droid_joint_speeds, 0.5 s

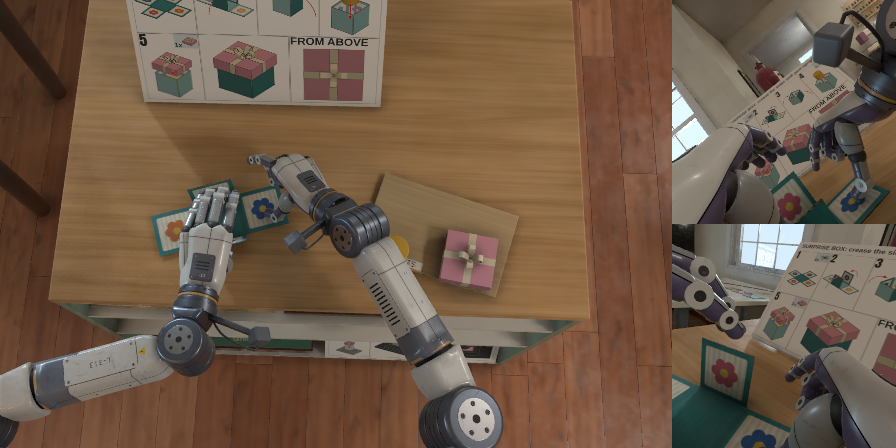R joints 74 21 -68 57 97 -34 1, 766 -18 749, 11 59 -80, 86 34 37, 52, tips 18 3 122, 15 95 126, 6 44 74, -10 40 66, -21 39 60. L joints 77 28 -81 104 2 -69 80, 682 25 810, 68 -8 -72, -72 9 -69, 83, tips 16 2 125, 21 -96 126, 4 -96 126, -13 -96 121, -28 -96 106. Torso joints 414. Base. Camera 330 -146 2023, 28 0 -96, 2 -100 1

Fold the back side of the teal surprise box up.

[0.00, 0.00, 0.00, 0.00, 0.00, 0.00, 0.00, 0.31, 0.000, 0.000, 0.000, 0.000, 0.000, 0.000, 0.000, 0.000, 0.000, 0.000, 0.000, 0.000, 0.000, 0.000, 0.000, -0.02, -0.01, 0.05, -0.33, 0.00, 0.36, -0.05, 0.14, -0.002, -0.002, -0.002, 0.000, 0.000, 0.000, 0.000, 0.000, 0.000, 0.000, 0.000, 0.000, 0.000, 0.000, 0.000, 0.000, 0.000, 0.000, 0.000]
